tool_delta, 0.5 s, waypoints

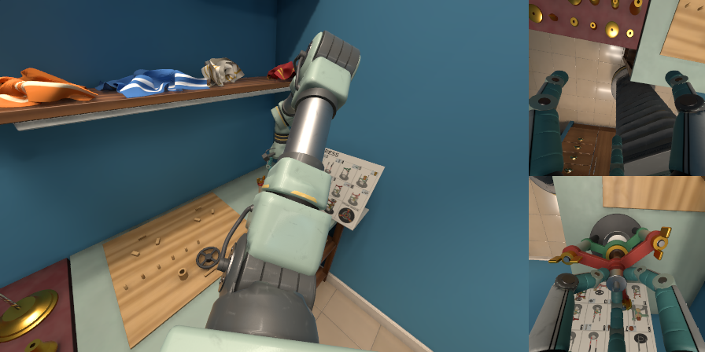R 67 396 629, 0 100 0, -29 1 96, 24, tips 0 -20 146, 17 9 145, -17 10 145. L -422 309 -20, 0 100 0, 10 0 99, 142, tips 0 82 147, 71 -41 147, -71 -41 147. Base. Head -84 32. Camera 634, 0 53 85, 100 0 0

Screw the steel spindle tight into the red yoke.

R500500499500500490487t500501500i498499499m502499499 L500500500 B500500500
